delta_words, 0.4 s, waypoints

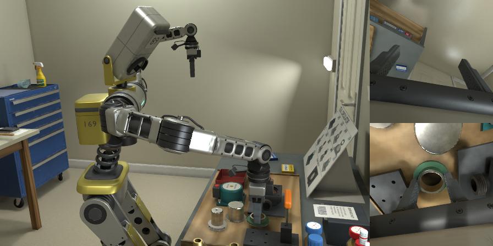R 205 573 1010, 0 100 0, 28 0 96, 47. L 28 211 1773, 0 100 0, 0 0 100, 110. Base. Camera 615, -1 25 97, 100 4 0

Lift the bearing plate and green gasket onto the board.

R down 7 tipaway 0 close 10 L right 0 B500500500
